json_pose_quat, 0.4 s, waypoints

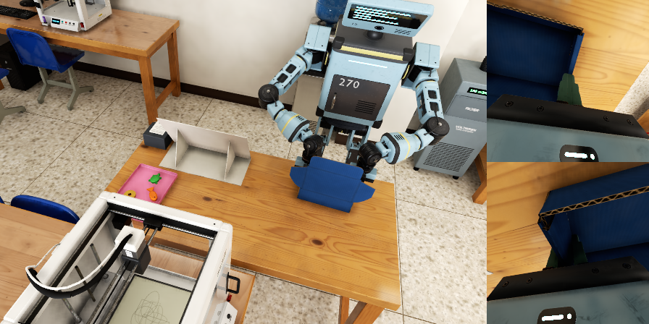R 481 -158 29, 28 -2 -96, 5 100 0, 17. L 492 71 90, 0 -1 -100, 5 100 -1, 0. Base. Camera 1653 -192 1219, -71 -16 -69, -27 96 6
{"right": {"position": [0.481, -0.158, 0.029], "rotation": [0.141, 0.023, 0.990, -0.005], "gripper": 0.017}, "left": {"position": [0.492, 0.071, 0.090], "rotation": [0.000, 0.023, 1.000, -0.006], "gripper": 0.000}, "base": [0.000, 0.000, 0.000]}

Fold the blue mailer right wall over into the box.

{"right": {"position": [0.483, -0.167, 0.022], "rotation": [0.145, 0.022, 0.989, -0.011], "gripper": 0.009}, "left": {"position": [0.492, 0.073, 0.080], "rotation": [-0.001, 0.022, 1.000, -0.005]}}
